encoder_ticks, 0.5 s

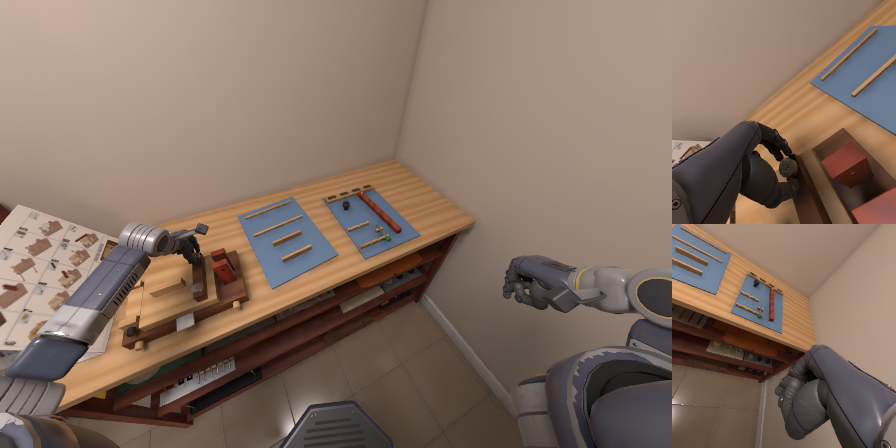R joints 106 42 -52 129 65 -105 -7, 304 -390 261, -1 0 -100, 100 1 -1, 0, tips 21 44 80, 17 48 124, 6 44 75, -10 40 66, -22 38 59. L joints 64 58 -79 78 37 -61 34, 579 407 118, 0 0 -100, -94 -34 0, 32, tips 15 -23 124, 24 -70 126, 6 -71 125, -10 -40 66, -21 -39 59. Torso joints 689. Base. Camera 113 -7 702, 70 -6 -72, -9 -100 0
3258,2526,1452,3511,2788,852,1968,0,21,44,80,17,48,124,6,44,75,-10,40,66,-22,38,59,2777,2713,1155,2932,2467,1350,2437,32,15,-23,124,24,-70,126,6,-71,125,-10,-40,66,-21,-39,59,689,0,0,2048

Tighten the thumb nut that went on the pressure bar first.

3258,2526,1452,3511,2788,852,1968,0,21,44,80,17,47,125,6,44,74,-10,40,67,-22,38,59,2777,2713,1155,2932,2466,1350,2438,20,15,-29,123,23,-64,125,6,-66,124,-10,-40,66,-21,-40,59,689,0,0,2048
